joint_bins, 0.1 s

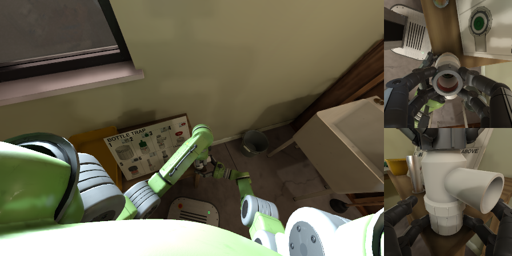R joints 7 -12 35 19 -122 98 102, 366 16 829, 19 97 -14, 98 -19 1, 98, tips 19 -56 146, 18 58 146, -18 29 144, -18 -35 147. L joints -32 -32 62 74 47 -129 -85, 364 22 935, 0 -1 -100, 96 29 0, 32, tips 20 23 145, 18 -25 146, -18 -22 145, -18 22 145. Torso joints 836. Base. Camera 100 13 1668, 52 10 -85, 19 -98 0

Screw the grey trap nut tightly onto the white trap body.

128 128 128 128 128 128 128 197 128 128 128 128 128 128 128 128 128 128 128 128 128 129 125 131 129 127 106 36 128 128 128 128 128 128 128 128 128 128 128 128 128 128 128 128
